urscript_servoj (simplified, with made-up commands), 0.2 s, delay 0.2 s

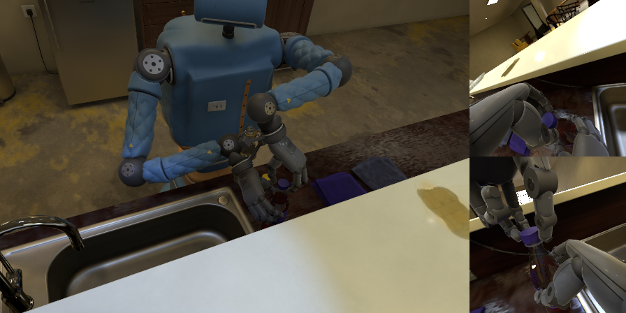R joints 56 27 -59 122 7 -81 121, 572 -30 117, 42 67 -61, 84 -54 0, 50, tips 17 13 123, 26 79 125, 6 81 125, -15 77 121. L joints 118 -3 -96 76 76 -103 113, 571 -34 221, 1 -1 -100, -79 -62 0, 34, tips 17 -22 124, 26 -72 125, 6 -72 124, -13 -40 67. Torso joints 271. Camera 1040 -462 923, -61 35 -71, 41 91 10
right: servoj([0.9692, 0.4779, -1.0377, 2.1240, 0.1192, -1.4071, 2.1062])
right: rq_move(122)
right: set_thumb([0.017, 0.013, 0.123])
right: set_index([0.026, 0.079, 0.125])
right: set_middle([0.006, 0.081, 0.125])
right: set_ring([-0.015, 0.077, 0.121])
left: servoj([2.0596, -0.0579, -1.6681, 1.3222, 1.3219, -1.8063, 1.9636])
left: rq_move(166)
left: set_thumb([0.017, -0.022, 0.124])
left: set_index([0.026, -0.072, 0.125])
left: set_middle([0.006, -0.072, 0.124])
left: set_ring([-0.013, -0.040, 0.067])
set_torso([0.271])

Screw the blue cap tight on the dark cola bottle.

right: servoj([0.9678, 0.4795, -1.0377, 2.1244, 0.1190, -1.4059, 2.1066])
right: rq_move(161)
right: set_thumb([0.017, 0.041, 0.118])
right: set_index([0.026, 0.065, 0.122])
right: set_middle([0.006, 0.072, 0.123])
right: set_ring([-0.016, 0.074, 0.121])
left: servoj([2.0595, -0.0584, -1.6687, 1.3224, 1.3240, -1.8075, 1.9630])
left: rq_move(182)
left: set_thumb([0.017, -0.027, 0.124])
left: set_index([0.025, -0.067, 0.125])
left: set_middle([0.006, -0.068, 0.125])
